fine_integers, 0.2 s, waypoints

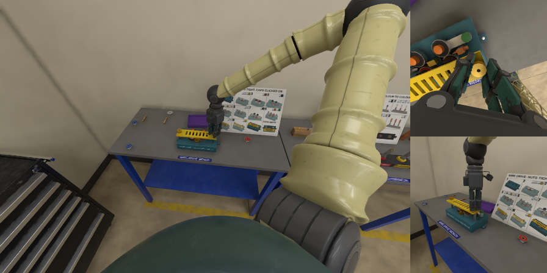R 582 -437 133, -1 0 -100, -99 -16 1, 25. Base. Head -35 45. Camera 117 -48 703, 58 -40 -71, -57 -82 0
58173,-43665,13338,23874,-20312,-96,2455,0,0,0,-6107,7856

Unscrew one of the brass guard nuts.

58193,-43729,13291,27698,-14660,-77,3972,1,0,-2,-6104,7857
